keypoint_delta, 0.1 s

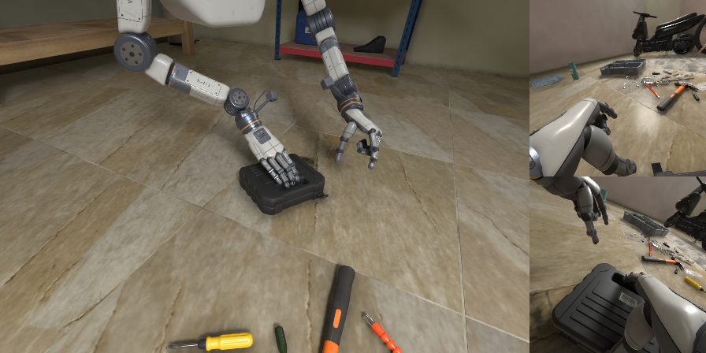R 51 440 662, 27 96 9, 55 -7 -83, 96, tips 16 -28 114, 21 122 114, 4 123 115, -13 123 111, -29 118 91. L 238 366 602, -25 82 -51, -66 24 71, 55, tips 15 1 124, 15 -94 125, 6 -44 75, -10 -40 66, -21 -39 60. Camera 490, 1 57 82, 100 -2 0

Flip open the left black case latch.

R500496499499500502497503500t500499500i500499500m500500500r500500500l500500500 L500500500504499497498501503t500500500i500500500m500500500r499500500l500500500
